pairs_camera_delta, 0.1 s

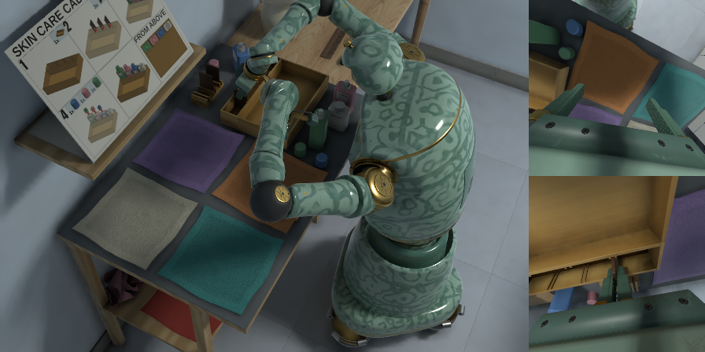R -74 -256 1967, -34 42 84, -47 70 -54, 4. L 35 -66 1680, -1 61 79, -31 75 -58, 110. Base. Camera 1481, 1 -61 -79

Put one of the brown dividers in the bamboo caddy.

R: position x=+0 y=+0 z=+0 grip=+26 | L: position x=+0 y=+0 z=+0 | base forward=+0 left=+0 turn_left=+0.0
